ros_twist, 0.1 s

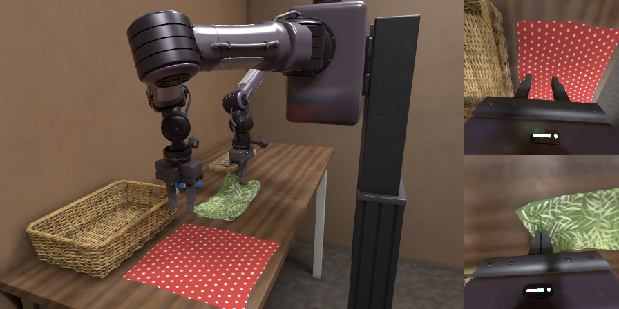R 347 -142 50, 0 0 -100, 4 100 0, 2. L 350 264 123, 0 0 -100, -100 4 0, 41. Base. Camera -85 927 489, 39 -88 -29, -92 -39 -3

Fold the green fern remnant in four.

right_twist: {linear: {x: 0.004, y: 0.060, z: 0.049}, angular: {x: 0.00, y: 0.00, z: 0.00}}
right_gripper: {position: 0.004}
left_twist: {linear: {x: -0.013, y: 0.040, z: 0.008}, angular: {x: 0.00, y: 0.01, z: -0.57}}
left_gripper: {position: 0.041}
cmd_vel: {linear: {x: 0.000, y: 0.000}, angular: {z: 0.00}}
